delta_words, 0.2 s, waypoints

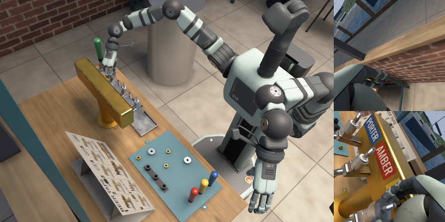R -199 983 910, -2 100 -8, -28 -8 -96, 31, tips 13 16 105, 20 60 105, 6 60 106, -8 34 55. L 269 695 247, -1 100 -1, 8 1 100, 81, tips 13 10 103, 18 -89 104, 3 -89 105, -11 -90 102. Base. Camera 1237, 5 81 58, 100 -7 0

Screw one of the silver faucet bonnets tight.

R left 1 away 1 ccw 3 close 1t500497500i500498500m500494500r500501500 L right 1 tipaway 0 B500500500
